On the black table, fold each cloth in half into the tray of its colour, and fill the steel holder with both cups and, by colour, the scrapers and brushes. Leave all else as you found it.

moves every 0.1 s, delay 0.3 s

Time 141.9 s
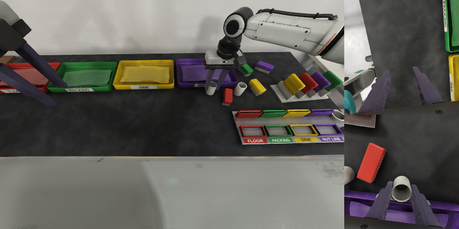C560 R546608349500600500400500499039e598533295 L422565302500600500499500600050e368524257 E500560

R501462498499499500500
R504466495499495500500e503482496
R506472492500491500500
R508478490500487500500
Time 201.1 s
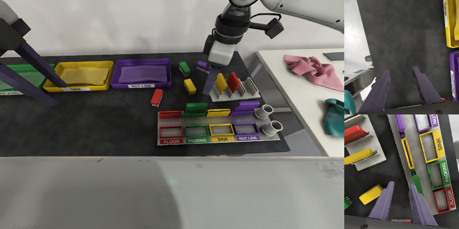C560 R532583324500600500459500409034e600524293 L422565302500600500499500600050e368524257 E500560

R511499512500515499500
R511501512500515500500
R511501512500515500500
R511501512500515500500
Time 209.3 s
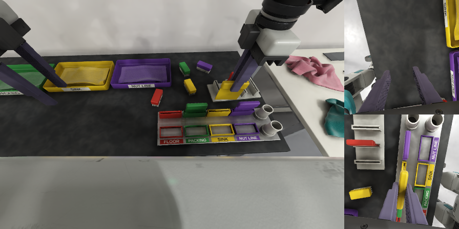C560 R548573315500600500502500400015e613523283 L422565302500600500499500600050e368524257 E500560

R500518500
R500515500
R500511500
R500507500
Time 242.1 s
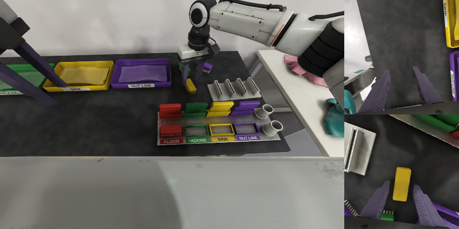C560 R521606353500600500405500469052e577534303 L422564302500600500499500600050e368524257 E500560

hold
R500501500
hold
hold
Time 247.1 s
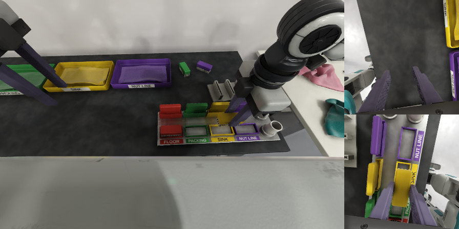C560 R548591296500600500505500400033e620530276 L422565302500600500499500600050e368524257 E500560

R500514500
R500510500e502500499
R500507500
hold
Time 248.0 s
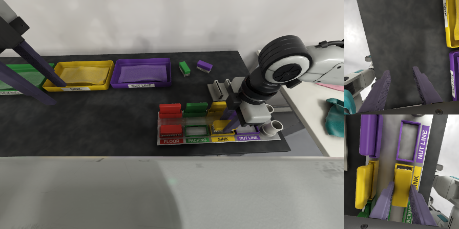C560 R548602296500600500505500400033e620534276 L422564302500600500499500600050e368523257 E500560

R500506500
R500506500
R500506501
R500506500
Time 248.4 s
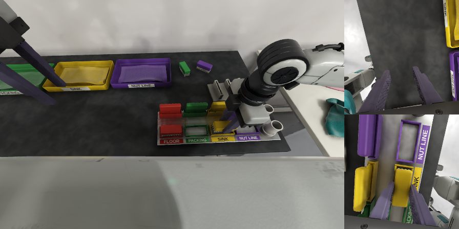C560 R548604296500600500505500400033e620535276 L422564302500600500499500600050e368523257 E500560

R500506500
R500505500
R500503500
hold
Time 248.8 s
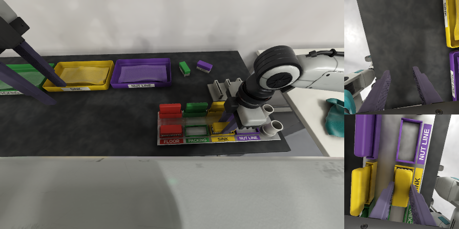C560 R548607296500600500505500400033e620536276 L422564302500600500499500600050e368523257 E500560

hold
R500500500500500500519
R500499500
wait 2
R500500500
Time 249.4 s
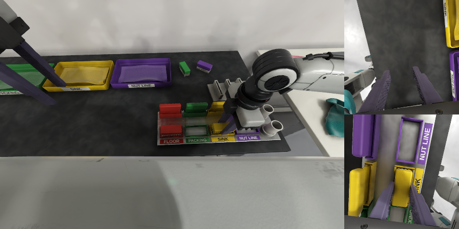C560 R548608296500600500505500400033e620537276 L422564302500600500499500600050e368523257 E500560

hold
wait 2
R500494500
R500486500
R500477500
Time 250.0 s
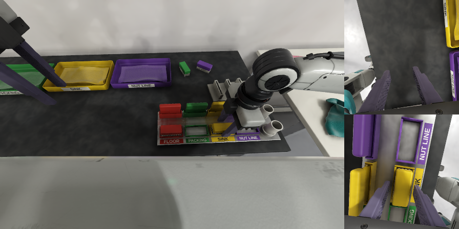C560 R548607296500600500505500400052e620537276 L422564302500600500499500600050e368523257 E500560

R500470500
R500462500
R499457501500501500500
R497461506500503501500
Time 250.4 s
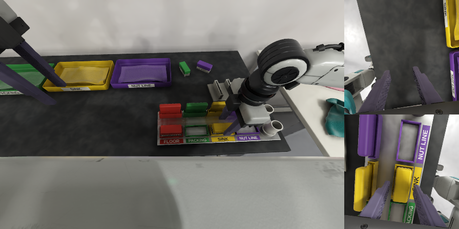C560 R548602296500600500505500400052e620534276 L422564302500600500499500600050e368523257 E500560

R496470513500505501500
R492483524500509502500e492490509
R488494532501513503500
R487500536501515504500
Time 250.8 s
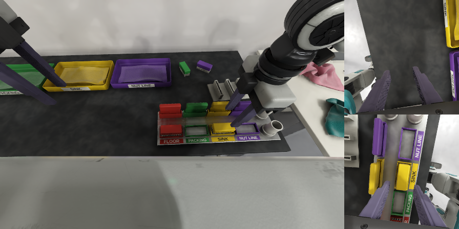C560 R548584297499600501503501400052e620527276 L422564302500600500499500600050e368524257 E500560

R487501537501515504500
R487501538502515504500
R487500538502516504500
R487500537502516504500
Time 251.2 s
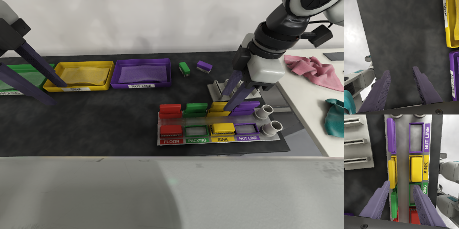C560 R542580312494600502482501402052e614526283 L422565302500600500499500600050e368524257 E500560

R487501537502515504500e487500511
R487501537502515504500e487498510
R487501538503515504500
R487503538503515504500
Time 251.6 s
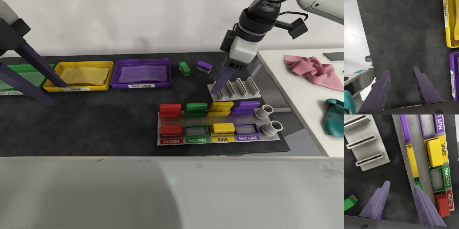C560 R537581328489599505459500409052e607527289 L422565302500600500499500600050e368524257 E500560

R487505538504515503500
R487506538504515503500
R487506538504516503500
R487507538505516502500
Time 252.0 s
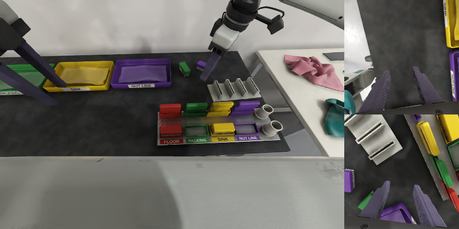C560 R532581343486598510442500419052e602527293 L422565302500600500499500600050e368524257 E500560

R487508538505515502500e478501510
R487508538505515503500e475501511
R487507538504515503500e474502509
R487507536504515502500
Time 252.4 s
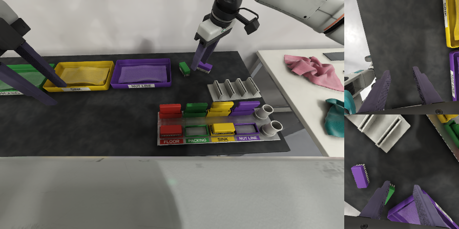C560 R526584359485597518424501435052e592528298 L422564302500600500499500600050e368524257 E500560

R488506534505514502500
R490509529504512502500
R493511524503510502500
R495515515502506501500
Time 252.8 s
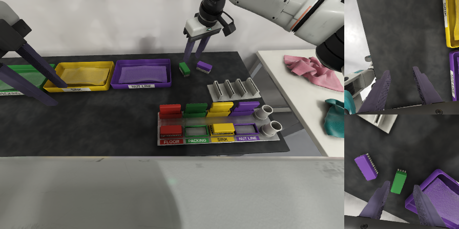C560 R520588376487596526411501454052e579530302 L422565302500600500499500600050e368524257 E500560

R497519507502502500500
R499519502
R500516501
R500512500
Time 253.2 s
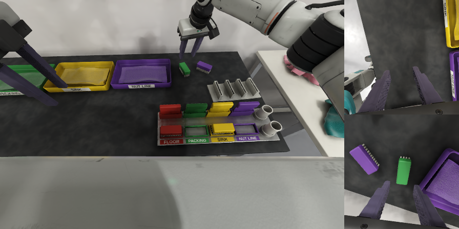C560 R517593386489594531406500467052e570533304 L422565302500600500499500600050e368524257 E500560

R500509500
hold
hold
hold
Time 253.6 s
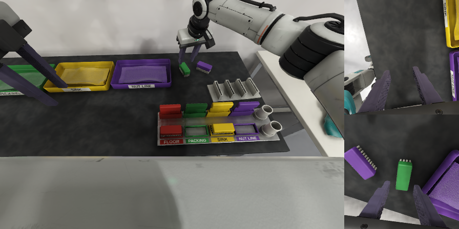C560 R516600386489594532405500467052e569536304 L422565302500600500499500600050e368524257 E500560

R499504499500499500500
R499510499
R499514499500499500500
R499515500500499500500
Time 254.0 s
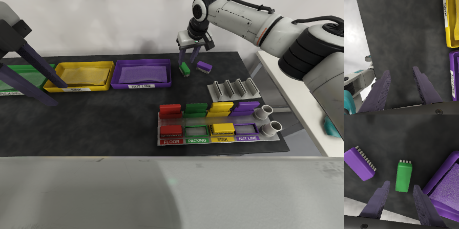C560 R516601386489594533406500467052e569537304 L422565302500600500499500600050e368524257 E500560

R499514500
R499513500
R500509500
R500506500
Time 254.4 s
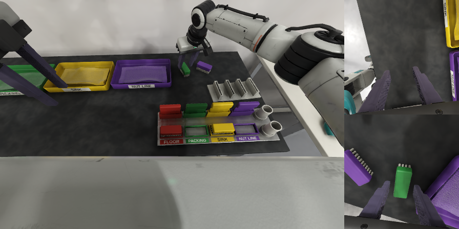C560 R516607386488594532406500466052e569540304 L422565302500600500499500600050e368524257 E500560

hold
R500501500
hold
hold
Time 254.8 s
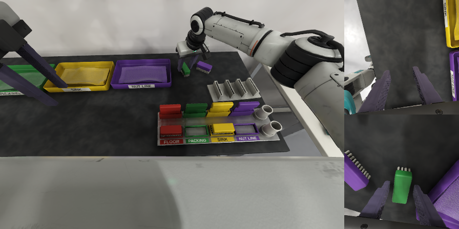C560 R516611386488594532406500466052e568542304 L422565302500600500499500600050e368524257 E500560

hold
R500500500500500500492
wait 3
R500500500500500500492
hold
R500500500500500500492
hold
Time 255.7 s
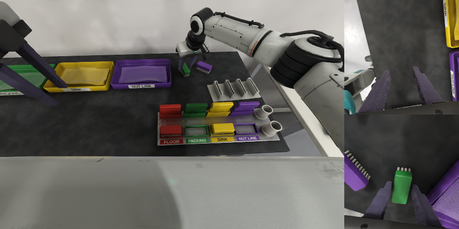C560 R516611386488594532406500466044e568542304 L422565302500600500499500600050e368524257 E500560

R500500500500500500492
hold
hold
hold
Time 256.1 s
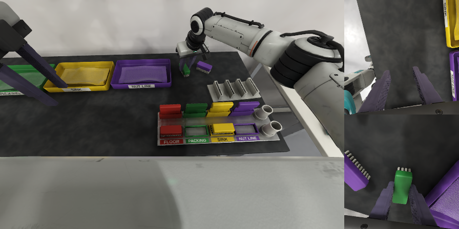C560 R516611386488594532406500466033e568542304 L422565302500600500499500600050e368524257 E500560

R500496500
R500491499e502492501
R500484497500499500500
R500479494500497500500
R501473488500493500500
R501470483500490500500
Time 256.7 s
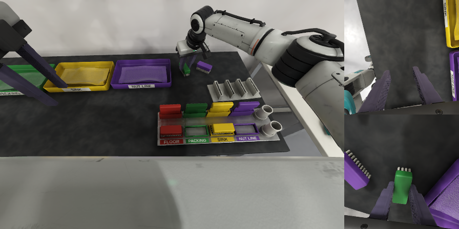C560 R516609386488594532406500466033e569541304 L422565302500600500499500600050e368524257 E500560

R501470478499488500500
R501471474499488500500
R502477469499486500500e526487492
R502482466499485500500
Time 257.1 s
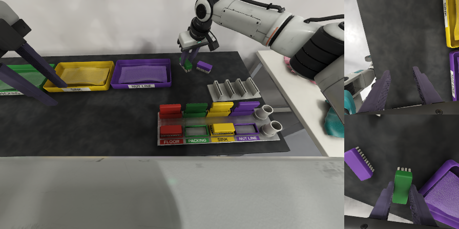C560 R516598381486594532410501457033e576536303 L422565302500600500499500600050e368524257 E500560

R503487464499485500500
R503489463499484500500
R503490463499484500500
R503490462499484500500
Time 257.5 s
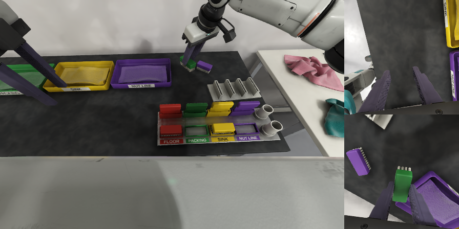C560 R517587368480594528420501439033e587530300 L422565302500600500499500600050e368524257 E500560

R503490462499484500500
R503490462499484500500e518497489
R503491462499485500500e518496488
R503492462499485500500e517497488
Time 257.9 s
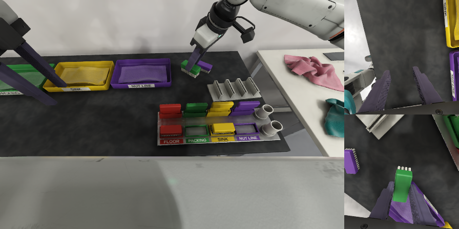C560 R518582352474594523437501422033e598530295 L422564302500600500499500600050e368524257 E500560

R503494460499484500500
R503496459499484500500
R503499457499484500500
R503501456499485500500
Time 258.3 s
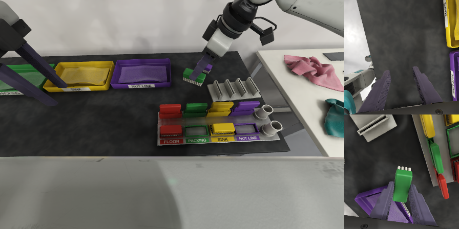C560 R520578333469594515459501409033e608529288 L422565302500600500499500600050e368524257 E500560

R503502455499485500500
R503503456499484500500e513502488
R503505459499484500500e511500489
R503509463499486500500
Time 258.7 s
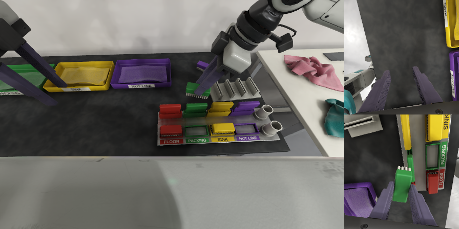C560 R521577317467594508479501402033e613530284 L422565302500600500499500600050e368524257 E500560

R502517475499491500500
R501525488
R500529495
R500529499
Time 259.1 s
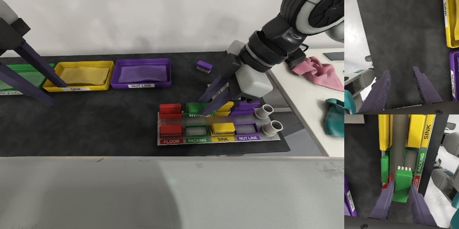C560 R523580299466594500502501400033e617530279 L422564302500600500499500600050e368524257 E500560

R500526500
R500522500
R500518500
R501514500
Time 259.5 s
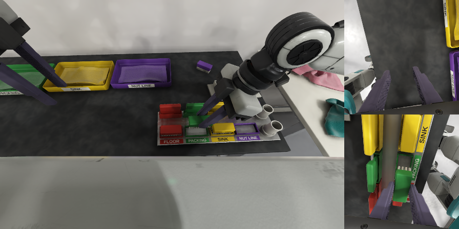C560 R523591295466594498505500400033e619536278 L422564302500600500499500600050e368524257 E500560

R501510500
R500507500
hold
hold
